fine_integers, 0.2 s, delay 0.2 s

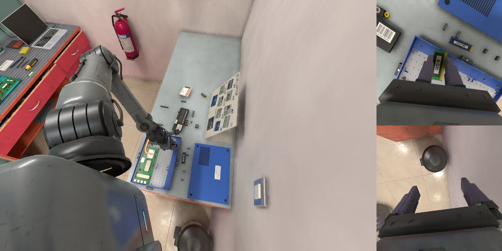R 114 -222 160, 12 4 -99, 87 -49 9, 94. L 200 390 78, 33 -8 -94, -22 -97 0, 28. Base. Head 70 63. Camera 181 60 960, 15 43 -89, 94 -33 0
11434,-22238,16024,26799,15657,1947,9400,20037,38981,7789,30378,-3436,5311,2840,0,0,0,12296,10959

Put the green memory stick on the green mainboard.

11414,-22262,16049,26797,15656,1949,9400,15932,37947,7721,31038,1127,5420,1853,-6,7,1,12281,10958
